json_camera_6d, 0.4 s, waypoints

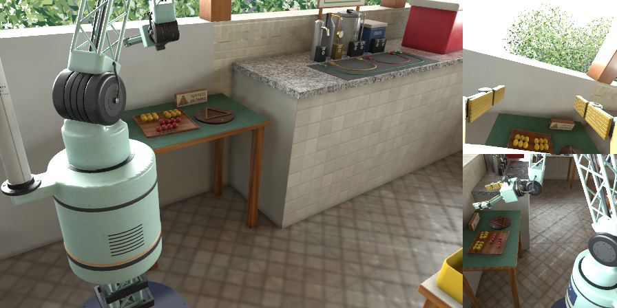R -363 -509 1641, -37 -19 91, 90 -30 31, 176. Base. Camera 1539, 3 -88 -48
{"arm": {"position": [-0.363, -0.509, 1.641], "rotation": [-0.212, -0.935, -0.285, 0.904, -0.298, 0.306], "gripper": 0.176}, "base": [0.000, 0.000, 0.000]}

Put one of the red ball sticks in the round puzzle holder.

{"arm": {"position": [-0.362, -0.509, 1.640], "rotation": [-0.211, -0.934, -0.287, 0.904, -0.298, 0.307], "gripper": 0.176}, "base": [0.017, 0.000, 0.000]}
